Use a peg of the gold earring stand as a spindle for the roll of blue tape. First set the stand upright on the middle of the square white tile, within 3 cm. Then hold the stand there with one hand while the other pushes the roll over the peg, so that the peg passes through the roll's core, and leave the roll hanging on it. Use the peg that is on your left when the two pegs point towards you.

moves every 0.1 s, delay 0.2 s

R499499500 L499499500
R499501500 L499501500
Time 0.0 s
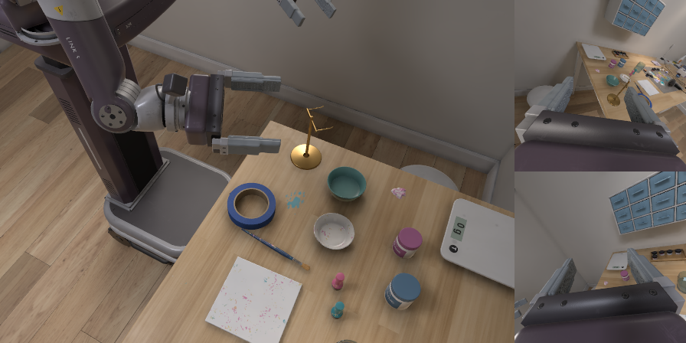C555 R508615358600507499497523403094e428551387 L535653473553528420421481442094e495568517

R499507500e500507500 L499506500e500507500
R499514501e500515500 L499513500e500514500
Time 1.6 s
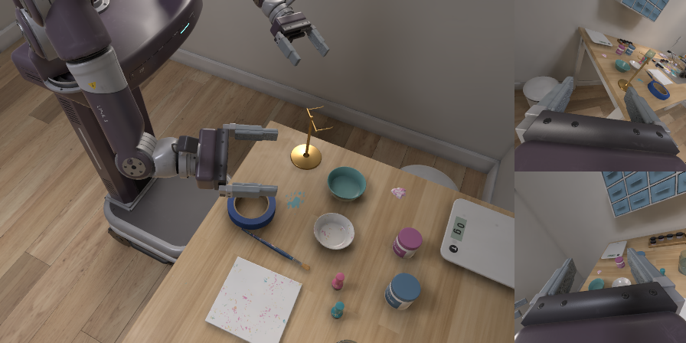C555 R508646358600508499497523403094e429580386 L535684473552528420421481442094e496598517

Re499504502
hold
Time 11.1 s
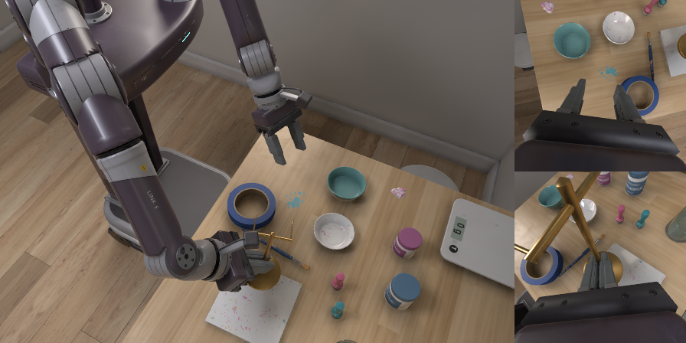C555 R503694331565571528539501408007e439606363 L516690394532588464425500434052e473591461

R492516481502489495500 L457505468506499505500
R494516487501493497500 L455505472506499506500
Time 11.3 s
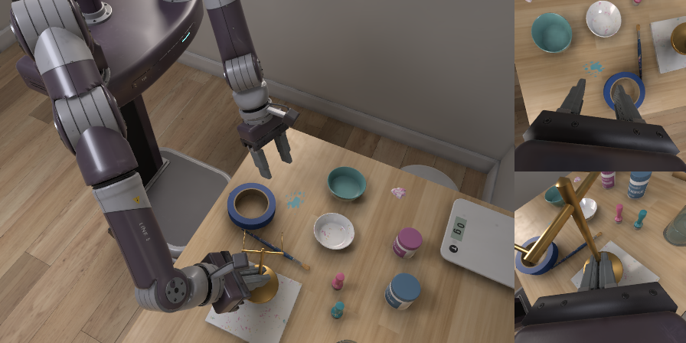C555 R501697326567565537548500413007e437616357 L508692386529590468426500433052e470593455

R495514493501496499500 L455505475505500506500
R498507499 L461504481504500504500
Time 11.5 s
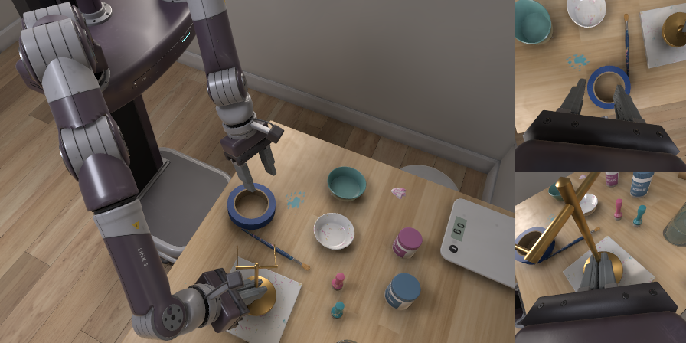C555 R500700322565562543555500417007e437626352 L498693379526593473426501432052e467595449

R499501501 L471503487503500503500
R500499502 L484501494
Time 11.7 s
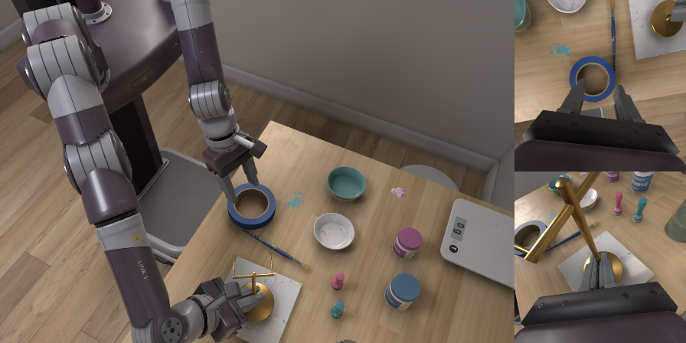C555 R499703321564562545557501418007e436633350 L489694373522595476426500432052e464597444

hold
L500498501500500501500
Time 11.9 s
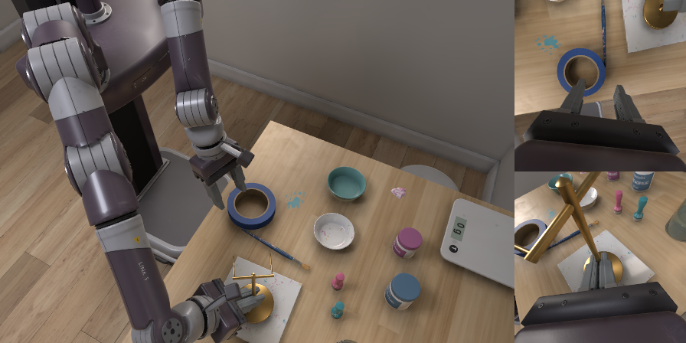C555 R499704321565562545557500418007e436634350 L484695371521595479427501432052e461599440

hold
hold
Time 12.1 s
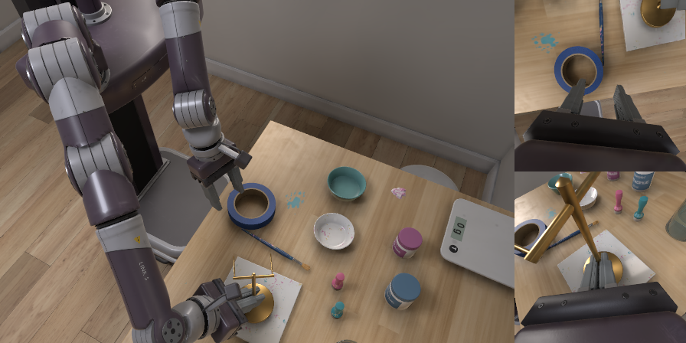C555 R499704321565562545557500418007e437634350 L483695371520596479427500432052e460600440

hold
hold
